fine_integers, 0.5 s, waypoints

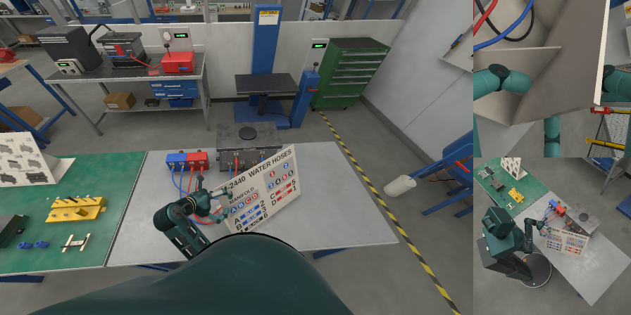R 350 105 199, 43 -77 -48, -60 -64 48, 47, tips 0 -32 137, 27 16 137, -28 16 136. Base. Camera 104 17 800, 61 14 -78, 22 -98 0
34999,10535,19892,21385,-5278,8909,4671,0,-3178,13663,2721,1571,13695,-2750,1588,13640,0,0,0

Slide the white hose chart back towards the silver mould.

33112,13786,21952,21732,-4908,9213,4605,0,-3074,13663,2570,1487,13691,-2654,1532,13639,6,0,2
